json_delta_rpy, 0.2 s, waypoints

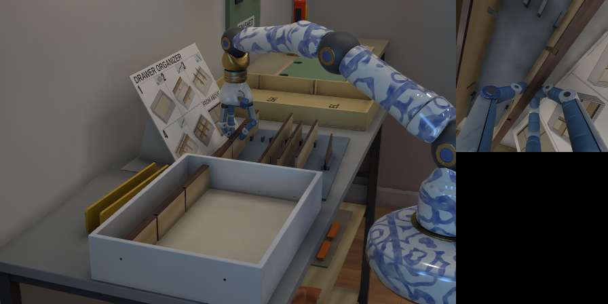R 553 -396 61, 0 0 -100, 99 -17 0, 9, tips 0 -17 145, 6 8 142, -5 8 142. Camera 368 1355 696, 11 -93 -36, -99 -12 0

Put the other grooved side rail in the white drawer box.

{"arm": {"position": {"x": -0.2, "y": 0.0, "z": 0.5}, "grip": 0.17, "thumb": {"thumb_x": 0.0, "thumb_y": 32.5, "thumb_z": -22.6}, "index": {"index_x": -21.0, "index_y": -23.2, "index_z": -22.0}, "middle": {"middle_x": 21.0, "middle_y": -24.2, "middle_z": -22.9}}}
